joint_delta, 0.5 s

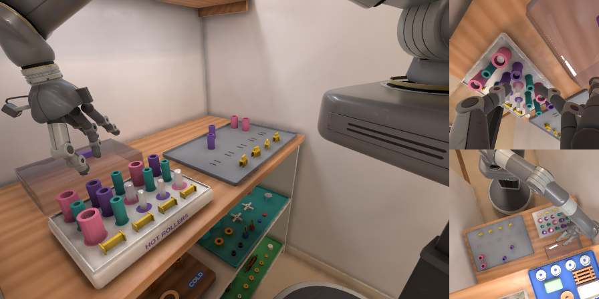R joints -52 61 9 57 -37 85 58, 458 556 163, -3 -16 -99, 93 -37 3, 51, tips 0 -38 176, 30 123 158, 0 36 178, -30 122 160. Torso joints 862. Base. Camera -97 494 392, 79 -44 -43, -49 -87 -2

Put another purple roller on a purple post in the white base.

R604445492632525400455501t500500500i500501499m500500500r500503497 B500500500
